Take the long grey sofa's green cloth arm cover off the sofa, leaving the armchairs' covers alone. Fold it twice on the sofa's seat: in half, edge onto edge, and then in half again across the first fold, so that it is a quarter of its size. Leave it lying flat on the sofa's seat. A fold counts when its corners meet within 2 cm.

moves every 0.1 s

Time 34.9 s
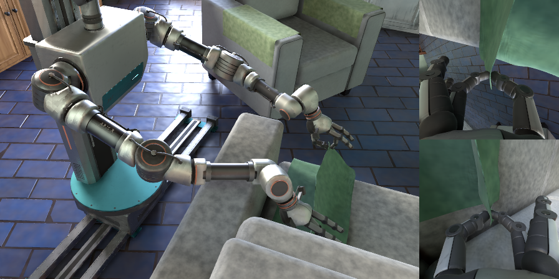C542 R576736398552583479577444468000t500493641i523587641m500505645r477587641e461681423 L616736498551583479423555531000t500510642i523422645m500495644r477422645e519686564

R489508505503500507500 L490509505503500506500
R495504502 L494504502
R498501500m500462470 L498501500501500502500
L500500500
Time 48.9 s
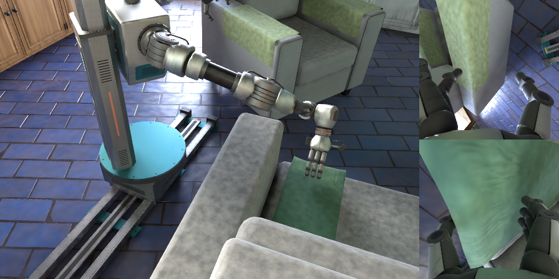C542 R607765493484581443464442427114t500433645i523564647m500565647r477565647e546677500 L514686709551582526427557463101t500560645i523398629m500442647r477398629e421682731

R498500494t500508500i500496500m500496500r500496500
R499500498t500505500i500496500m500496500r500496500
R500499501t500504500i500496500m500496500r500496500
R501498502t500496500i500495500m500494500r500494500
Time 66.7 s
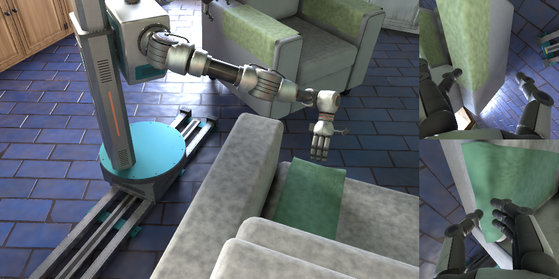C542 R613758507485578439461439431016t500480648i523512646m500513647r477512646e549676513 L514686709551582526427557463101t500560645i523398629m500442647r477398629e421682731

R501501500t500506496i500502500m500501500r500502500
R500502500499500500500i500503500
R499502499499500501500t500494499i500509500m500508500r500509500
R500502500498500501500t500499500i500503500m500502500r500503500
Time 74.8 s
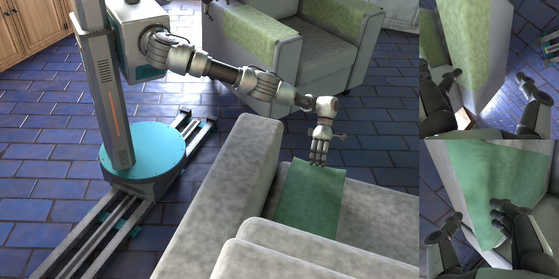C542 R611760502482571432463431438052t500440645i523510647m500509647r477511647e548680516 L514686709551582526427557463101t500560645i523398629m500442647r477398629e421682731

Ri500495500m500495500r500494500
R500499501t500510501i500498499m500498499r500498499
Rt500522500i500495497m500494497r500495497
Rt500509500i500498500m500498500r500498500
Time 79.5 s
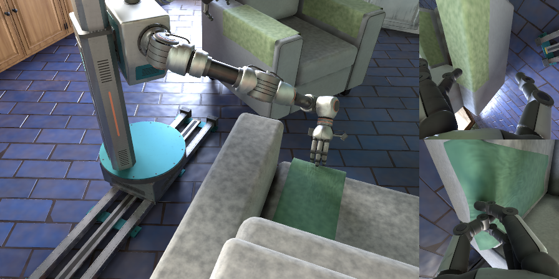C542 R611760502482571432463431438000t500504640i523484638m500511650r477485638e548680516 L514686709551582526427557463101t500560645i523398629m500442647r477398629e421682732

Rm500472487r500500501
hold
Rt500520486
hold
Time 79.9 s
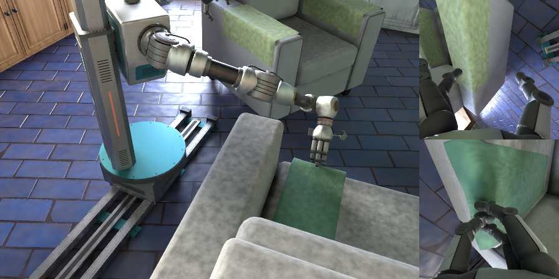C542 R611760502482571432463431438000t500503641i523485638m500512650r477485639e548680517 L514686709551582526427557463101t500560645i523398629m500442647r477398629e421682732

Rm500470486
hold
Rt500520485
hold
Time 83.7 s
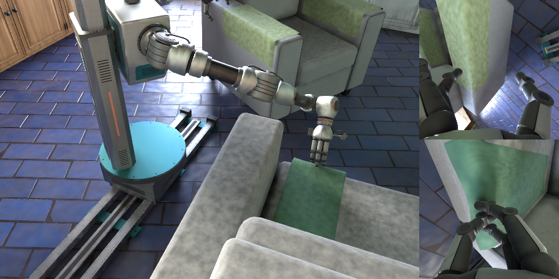C542 R611760502482571432463431438000t500505641i523485638m500514651r477485639e548680517 L514686709551582526427557463101t500560645i523398629m500442647r477398629e421682732

hold
hold
hold
hold
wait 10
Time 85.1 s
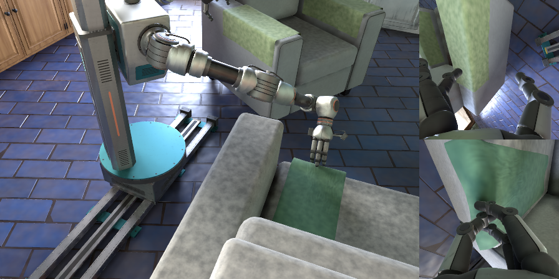C542 R611760502482571432463431438000t500506641i523485638m500514651r477485639e548680517 L514686709551582526427557463101t500560645i523398629m500442647r477398629e421682732

hold
Rt500518486
hold
hold
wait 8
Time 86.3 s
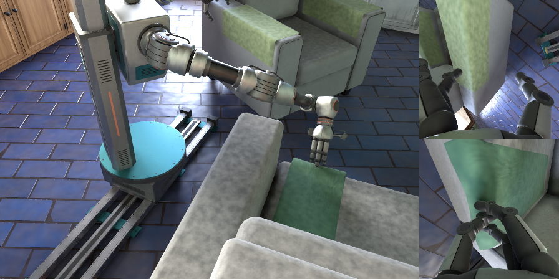C542 R611760502482571432463431438000t500506641i523485638m500514651r477485639e548680517 L514686709551582526427557463101t500560645i523398629m500442647r477398629e421682732

hold
hold
R501499501t500517487i500501500m500471487r500501500
R501499503t500510493i500507503m500476490r500506503
R502498505499499500500t500494501i500519507m500490495r500518506
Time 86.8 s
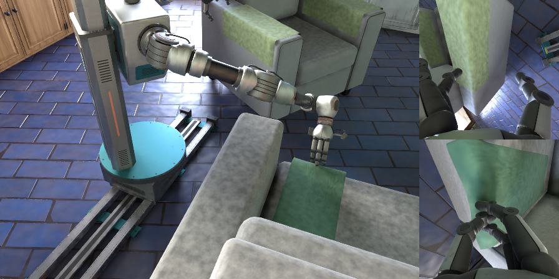C542 R611759503482571432463431438000t500505641i523488640m500514651r477488640e548680517 L514686709551582526427557463101t500560645i523398629m500442647r477398629e421682732

R502497506499498501500t500491504i500517508m500489495r500517507
R503497506499498501500t500484505i500518505m500496496r500518505
R503497507499498500500t500492504i500506503m500492497r500506503
R503497507498498500500t500488503i500507501m500499497r500508501
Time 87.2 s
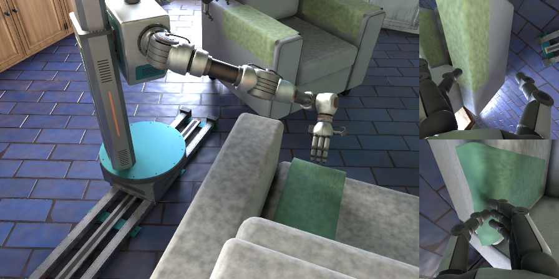C542 R612758505483570431466430438000t500493646i523505646m500510648r477505646e549680520 L514686709551582526427557463101t500560645i523398629m500442647r477398629e421682732

R503497507498498500500t500499499i500501500m500496498r500501500
R503498506499498501500t500496498i500506500m500503499r500506500
R502499505499498501500t500501498i500501500m500499500r500501500
R501500503499498500500t500495499i500506500m500505500r500506500
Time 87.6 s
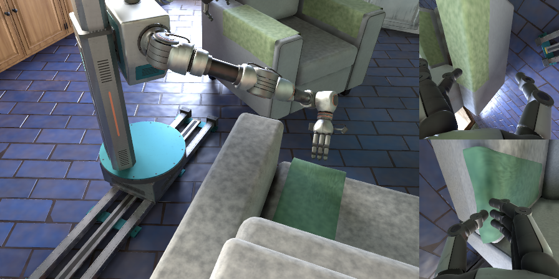C542 R613757508485568429468428438002t500490645i523509647m500509647r477509646e549681524 L514686709551582526427557463101t500560645i523398629m500442647r477398629e421682732

R501501501499498500500t500490500i500510500m500510500r500510500
R500502500499498500500t500485500i500515500m500515500r500515500
R500503500499498500500t500482500i500518500m500518500r500518500
R500502500499499501500t500480500i500519500m500519500r500519500
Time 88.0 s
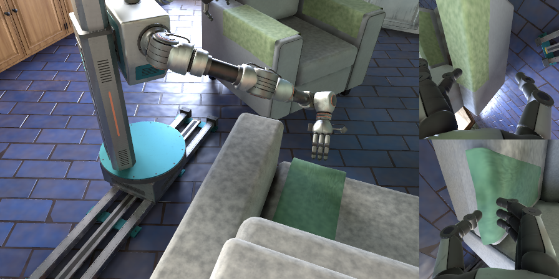C542 R614758508487567427470427438031t500475645i523524647m500524647r477524646e548681524 L514686709551582526427557463101t500560645i523398629m500442647r477398629e421682732

R500502500499499501500t500479500i500519500m500520500r500519500
R500503500499498500500t500479500i500519500m500520500r500519500
R500503500499498500500t500483500i500516500m500516500r500516500
R500502500499499500500
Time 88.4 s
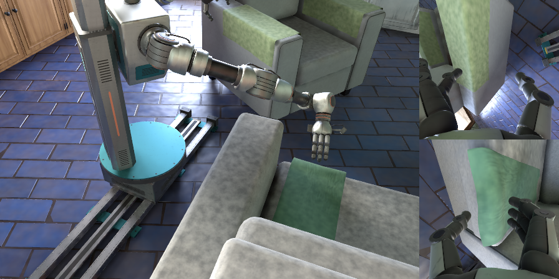C542 R614759508488566426472426439074t500454645i523545647m500545647r477545647e548682525 L514686709551582526427557463101t500560645i523398629m500442647r477398629e421682732

R500502500499499500500
R500502500499498500500
R500502500499498500500t500498500
R500502500499498500500m500501500
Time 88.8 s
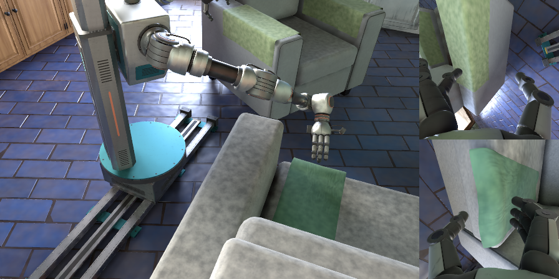C542 R614760508490565424473425439080t500450645i523548647m500548647r477548647e548683525 L514686709551582526427557463101t500560645i523398629m500442647r477398629e421682732

R500503500
R500503499499499501500
R499504499499499501500
R499504498499499500500
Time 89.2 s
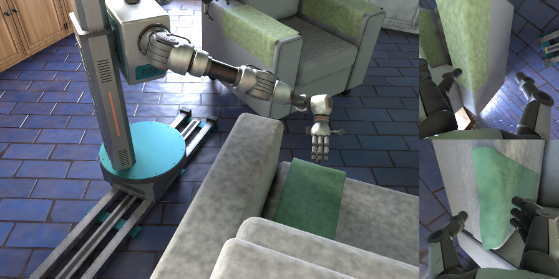C542 R613761508491564423475424440081t500450645i523548647m500549647r477548647e547684526 L514686709551582526427557463101t500560645i523398629m500442647r477398629e421682732

R499504498499498500500
R499504498
R499505497499499500500
R499505497499499500500
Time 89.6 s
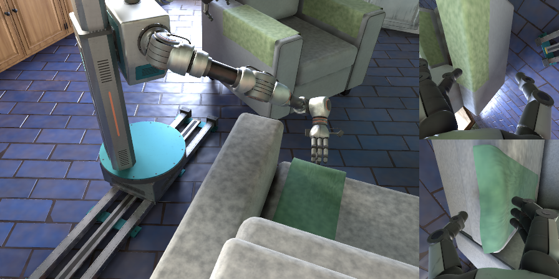C542 R613763507492563422477423440081t500450645i523548647m500549647r477548647e547685525 L514686709551582526427557463101t500560645i523398629m500442647r477398629e421682732

R500504498499499500500
R500504498499499500500
R499504498499499500500
R499505498499498500500
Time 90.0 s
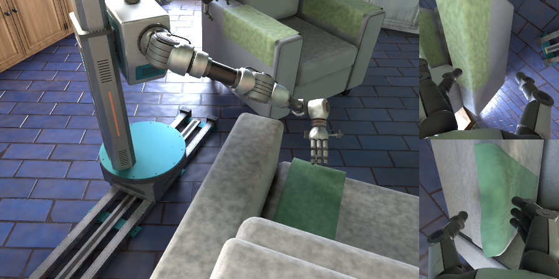C542 R613765506493561421478422441081t500450645i523548647m500549647r477548647e546687525 L514686709551582526427557463101t500560645i523398629m500442647r477398629e421682732

R499505498
R499504498
R499503498499499500500
R500503499
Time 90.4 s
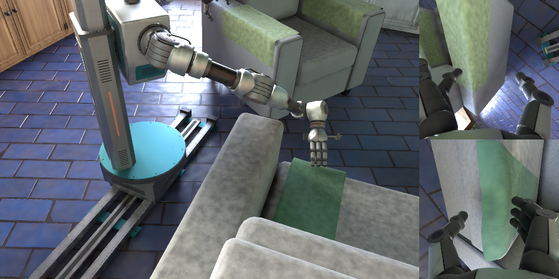C542 R612767505495560421479422442081t500450645i523548647m500549647r477548647e546688525 L514686709551582526427557463101t500560645i523398629m500442647r477398629e421682732

R500502499
R500501500
hold
hold
R499500498
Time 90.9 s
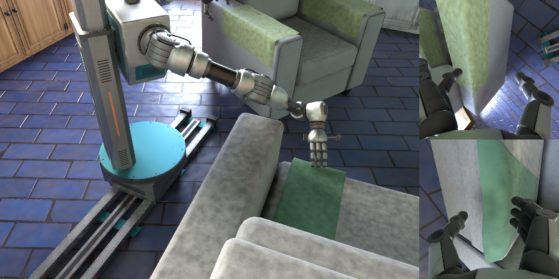C542 R612767505495560420479422442081t500450645i523548647m500549647r477548647e546689525 L514686709551582526427557463101t500560645i523398629m500442647r477398629e421682732

R498500496
R497501492499500501500
R495501489
R494501488499501500500e502494487
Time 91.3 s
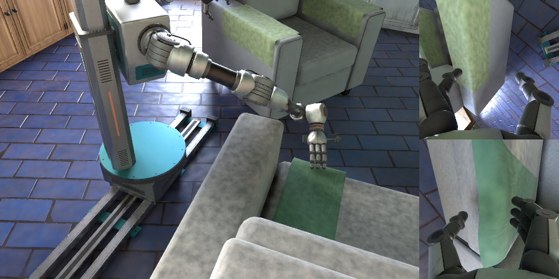C542 R611768502495560420480421443081t500450645i523548647m500549647r477548647e546688522 L514686709551582526427557463101t500560645i523398629m500442647r477398629e421682732

R495500487499501500500
R496500489
R496500492t500502500i500498500m500498500r500498500
R498498495t500505500
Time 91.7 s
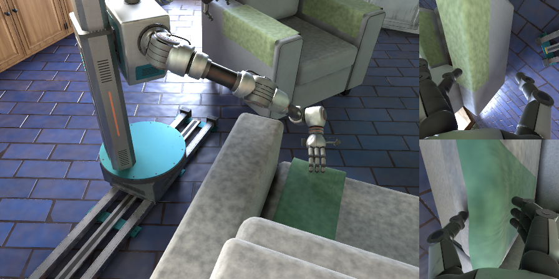C542 R609768497494559419479420443081t500450645i523548647m500548647r477548647e546686516 L514686709551582526427557463101t500560645i523398629m500442647r477398629e421682732

R499497498t500502500
R500497500499501500500t500504500i500498500r500498500
R501496501t500506500i500498500m500498500r500497500
R501496502t500507500i500497500
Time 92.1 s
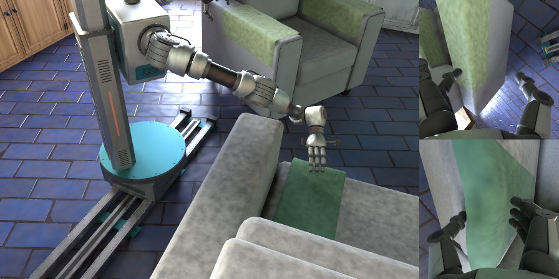C542 R609767497493558419479420444079t500450645i523546647m500547647r477546646e546685516 L514686709551582526427557463101t500560645i523398629m500442647r477398629e421682732

R501496502m500497500r500497500
R501496502t500505500i500497500
R501496503t500505500m500497500r500498500
R501496503t500505500i500497500m500497500r500497500
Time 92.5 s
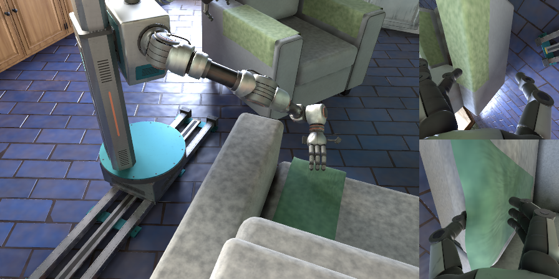C542 R609765498493558419479420444071t500456645i523543647m500544647r477543646e547684516 L514686709551582526427557463101t500560645i523398629m500442647r477398629e421682732

R501496503t500506500i500496500m500496500r500496500
R500497502t500506499i500495500m500495500r500495500
R500497502t500501500i500498500m500498500r500498500
Rt500504500i500495500m500495500r500495500
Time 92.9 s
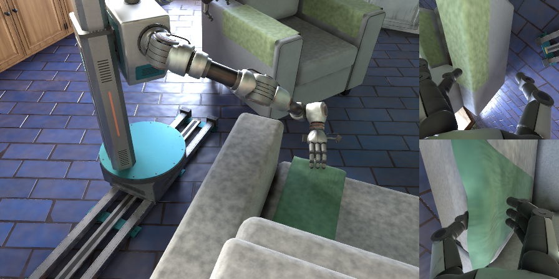C542 R610763499493558419479420444061t500461645i523539647m500540647r477539647e547683516 L514686709551582526427557463101t500560645i523398629m500442647r477398629e421682732

R501498501i500495500m500495500r500495500
hold
Rt500506499
Rt500515497i500493499m500493499r500493499
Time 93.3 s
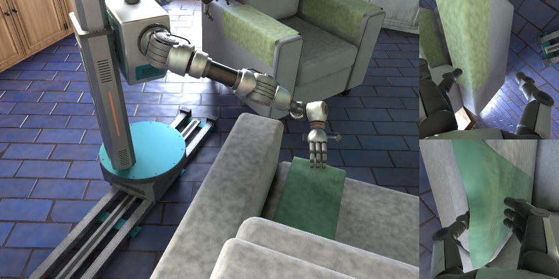C542 R610762499493558419479420444055t500463645i523535647m500536647r477535647e547683516 L514686709551582526427557463101t500560645i523398629m500442647r477398629e421682732

Rt500501500i500499500m500499500r500499500
Rt500497501
Rt500493501m500502500
Rt500494501
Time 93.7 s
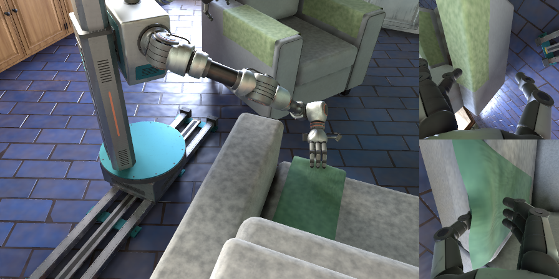C542 R610762499493558419479420444050t500466645i523533647m500534647r477533646e547683516 L514686709551582526427557463101t500560645i523398629m500442647r477398629e421682732

Rt500498500
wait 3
R500500501t500501500i500499500
R501499502t500503500i500497500m500497500r500498500
R501498503t500504500i500498500m500498500
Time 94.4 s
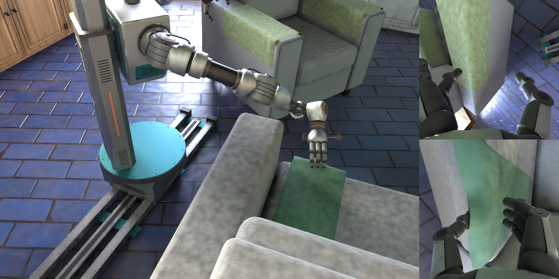C542 R610762500493558419479420444052t500464645i523533647m500534647r477533646e547683517 L514686709551582526427557463101t500560645i523398629m500442647r477398629e421682732

R502497504t500511498i500495499m500494499r500494499
R502497505t500504500i500497500m500496500r500496500
R502497505t500508498i500495499m500496499r500496499
R502497505t500501501i500499501m500499501r500499501
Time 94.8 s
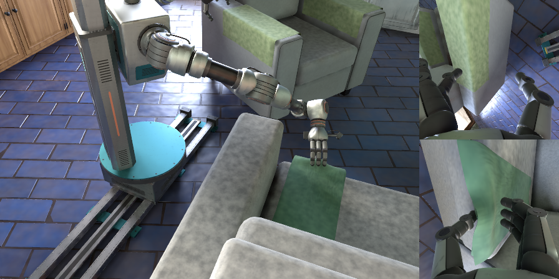C542 R611761502493558419479420444041t500471644i523529646m500529646r477529646e547683518 L514686709551582526427557463101t500560645i523398629m500442647r477398629e421682732

R502497504t500503500i500496500m500496500r500496500
R501497504t500502501i500496501
R501496503t500504500i500495500m500495500r500495500
R501496503i500496500m500496500r500496500
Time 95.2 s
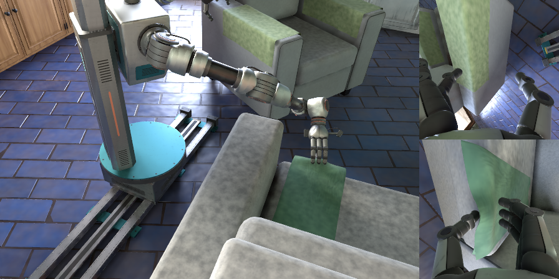C542 R611760503493558419479420444034t500474645i523525647m500526646r477525646e548682519 L514686709551582526427557463101t500560645i523398629m500442647r477398629e421682732

R501497502t500505499i500497499m500498500r500498500
R501498502t500514495i500492497m500493498r500493498
R501498502t500503500i500496500m500496500r500496500
R501498502t500504499i500497500m500497500r500497500
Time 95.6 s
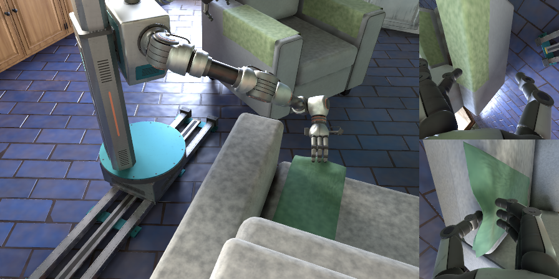C542 R612759504493558419479420444020t500483642i523519645m500520645r477520645e548682520 L514686709551582526427557463101t500560645i523398629m500442647r477398629e421682732

R501498501t500510497i500494499m500494499r500494499
Rt500498501i500501500m500501500r500501500
R500500500t500505499i500497499m500497499r500497499
Rt500493503i500503501m500502501r500502501
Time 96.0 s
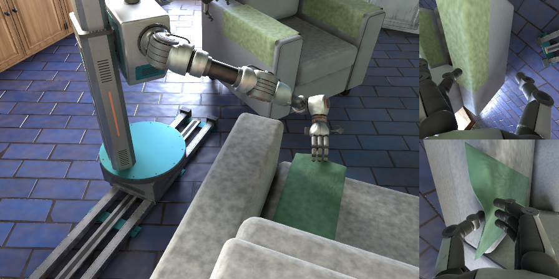C542 R612758505493558419479420444016t500484643i523517645m500518645r477518645e548682520 L514686709551582526427557463101t500560645i523398629m500442647r477398629e421682732

Ri500502501
hold
hold
hold
hold
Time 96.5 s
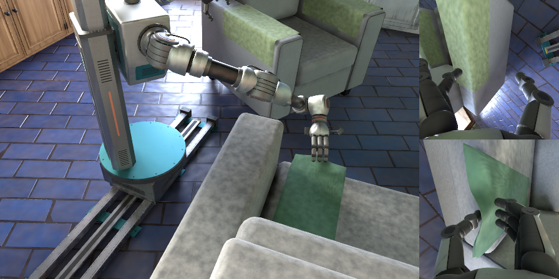C542 R612758505493558419479420444022t500480645i523519646m500519646r477519646e548682520 L514686709551582526427557463101t500560645i523398629m500442647r477398629e421682732

R499500499
R499501498
R499501497t500503499i500499500m500499500r500499500
R498502495t500502500
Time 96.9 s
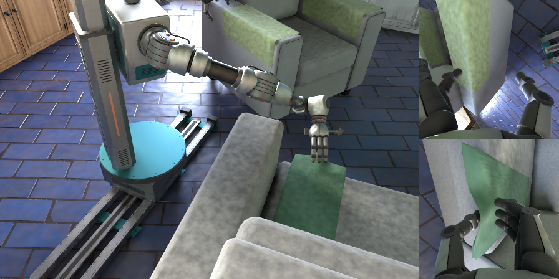C542 R612758504493558419479420444022t500480645i523519646m500519646r477519646e548682519 L514686709551582526427557463101t500560645i523398629m500442647r477398629e421682732

R497502495t500504499
R498503496t500510497i500496499m500495499r500495499
R499503497t500503500i500496500m500496500r500496500
Rt500503501
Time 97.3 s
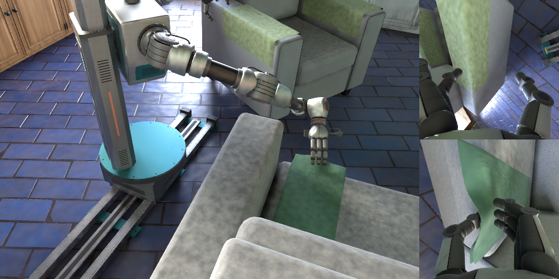C542 R611759502493558419478420444014t500485643i523517646m500517646r477516646e548682517 L514686709551582526427557463101t500560645i523398629m500442647r477398629e421682732

R500502500t500501502i500497501m500497501r500497501
R500502501t500502501i500496501m500496501r500496501
Rt500504500i500496500m500496500r500496500
R500500501t500505500i500495500m500495500r500495500
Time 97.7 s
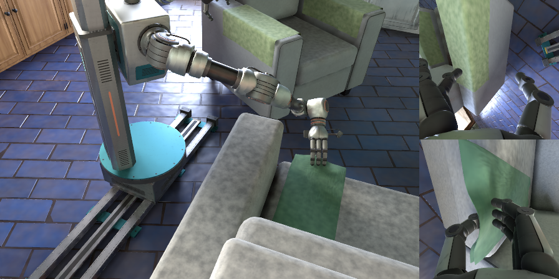C542 R611760502493558419479420444008t500487645i523512647m500512647r477512647e548683518 L514686709551582526427557463101t500560645i523398629m500442647r477398629e421682732

Ri500495500m500494500r500494500
Rt500505500i500495500
Rt500499500i500495500m500494500r500494500
Ri500495500m500493499r500493499
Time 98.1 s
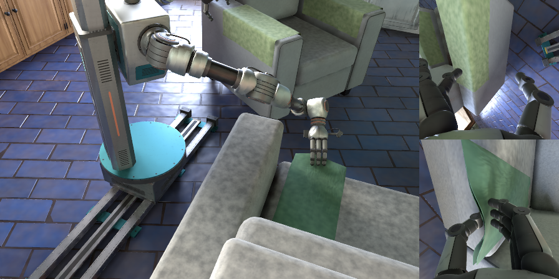C542 R611760502493558419479420444003t500489646i523507647m500509648r477509648e548682518 L514686709551582526427557463101t500560645i523398629m500442647r477398629e421682732

Rt500500499i500494500m500492499r500492499
Rt500504498i500496499m500494498r500495498
Rt500517493i500494497m500491496r500491496
Rt500529485i500488493m500485492r500485492
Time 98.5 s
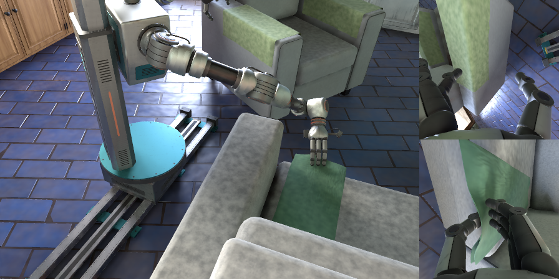C542 R611760502493558419479420444003t500486646i523503647m500506648r477506648e548682518 L514686709551582526427557463101t500560645i523398629m500442647r477398629e421682731

Rt500535478i500485491m500481489r500481489
Rt500532481i500487492m500481490r500482490
Rt500527485i500490495m500483492r500484492
Rt500523488i500492496m500485493r500487494
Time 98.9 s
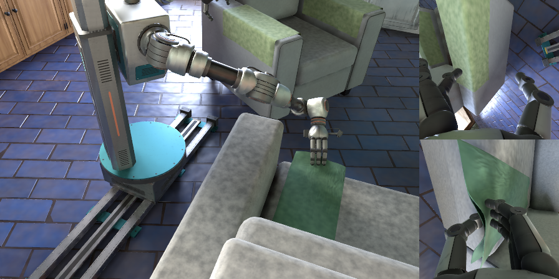C542 R611760502493558419479420444002t500489645i523501645m500508648r477506647e548682518 L514686709551582526427557463101t500560645i523398629m500442647r477398629e421682732

Rt500519491i500494497m500487495r500489495
Rt500515493i500496498m500489495r500491496
Rt500511496i500498499m500492497r500493497
R500502500t500507497i500500499m500494497r500495498
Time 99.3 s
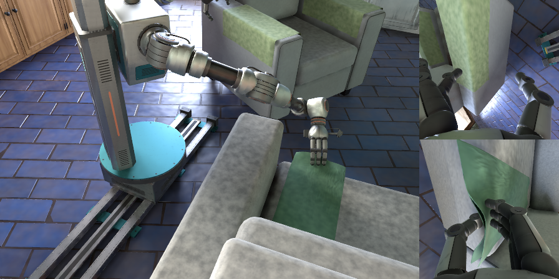C542 R611760502493558419479420444002t500488645i523502645m500508648r477506647e548682518 L514686709551582526427557463101t500560645i523398629m500442647r477398629e421682732

Ri500499500
hold
Ri500499500m500493498
hold
Rt500509497r500494498
Rt500510496i500498499m500493497
Rm500492497r500493497
Rt500509496i500499499m500493497r500494497
Rt500508497m500494498r500494498
hold
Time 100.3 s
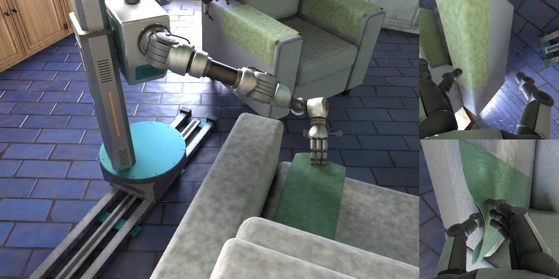C542 R611760502493558419479420444003t500488646i523503646m500508648r477507647e548682518 L514686709551582526427557463101t500560645i523398629m500442647r477398629e421682732

R500499498502500500500i500499500
R499495496504501499500
R497489492506502498500e502480473
R494483487509502498500e502473462
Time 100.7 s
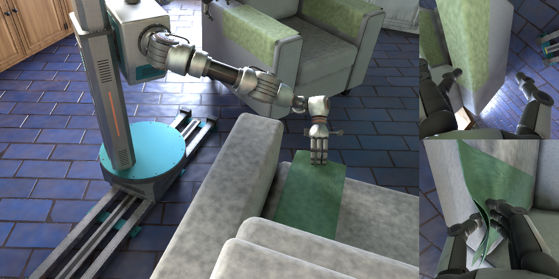C542 R610757500493564423477424439002t500488646i523503646m500507648r477504647e548678512 L514686709551582526427557463101t500560645i523398629m500442647r477398629e421682732

R492477483512503497500
R491473481515504496500t500509496i500498499m500493497
R491470479516504495500t500510496r500497498
R490469477517504495500t500511495i500498499m500492497r500496498
